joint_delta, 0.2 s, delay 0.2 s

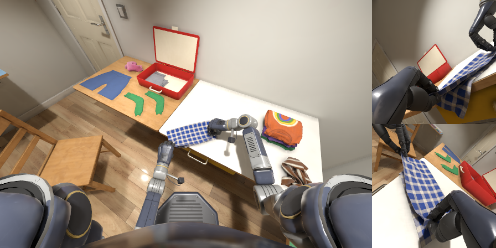R joints 47 23 -49 81 56 -73 -61, 495 -152 783, 7 12 -99, 50 86 13, 0, tips 15 37 122, 22 49 125, 5 48 126, -12 47 122, -28 48 109. L joints 26 -33 -26 91 -31 26 13, 417 75 786, 75 -13 -64, -63 11 -76, 0, tips 17 -41 125, 22 -51 126, 6 -46 125, -12 -47 122, -28 -49 109. Torso joints 580. Base. Head 0 54. Camera 105 -1 1431, 58 0 -81, 0 -100 0

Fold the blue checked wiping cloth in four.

R486513493496477497527500t504527486i497479489m499488493r500500500l500500500 L502502499496501502499501t503462479i496524489m500511494r500499500l500499500 B500500500 E501500
